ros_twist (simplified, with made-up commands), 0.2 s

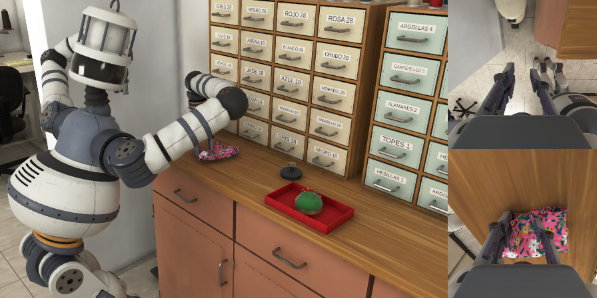R 407 -54 882, 9 -3 -100, 95 -30 9, 42. L 319 300 1030, 0 0 -100, 0 -100 0, 30. Camera -454 -1087 1462, 62 67 -40, 73 -68 0

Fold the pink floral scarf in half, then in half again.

right_twist: {linear: {x: -0.002, y: 0.000, z: 0.006}, angular: {x: -0.07, y: -0.27, z: 0.00}}
right_gripper: {position: 0.058}
left_twist: {linear: {x: 0.000, y: 0.000, z: 0.000}, angular: {x: 0.00, y: 0.00, z: 0.00}}
left_gripper: {position: 0.030}
